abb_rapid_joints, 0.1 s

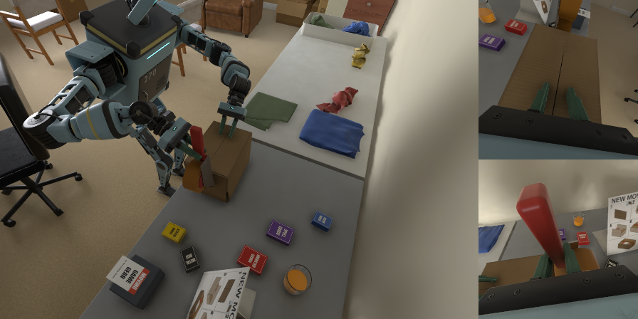R joints 110 78 -76 111 55 -51 40, 601 -429 332, 87 0 -49, 3 -100 7, 22. L joints 102 -8 -74 48 100 -59 -42, 582 -202 209, 2 -72 -69, -100 -2 0, 34. Torso joints 442. Base. Camera 892 -832 905, -23 59 -78, 92 39 3
T_ROB_R: MoveAbsJ [109.5,77.6,-76.5,111.1,54.7,-51.3,40.4], vmax, fine, tool0;
T_ROB_R: g_MoveTo 21.8;
T_ROB_L: MoveAbsJ [102.4,-7.8,-73.6,48.4,99.6,-59.0,-41.8], vmax, fine, tool0;
T_ROB_L: g_MoveTo 33.9;
Set_torso [441.6];
Set_base [0.0,0.0,0.0];

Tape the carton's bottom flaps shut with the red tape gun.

T_ROB_R: MoveAbsJ [110.2,76.7,-75.8,111.6,54.7,-52.8,41.3], vmax, fine, tool0;
T_ROB_R: g_MoveTo 0.0;
T_ROB_L: MoveAbsJ [102.1,-8.2,-74.1,47.5,99.4,-59.4,-42.1], vmax, fine, tool0;
Set_base [0.0,0.2,0.0];
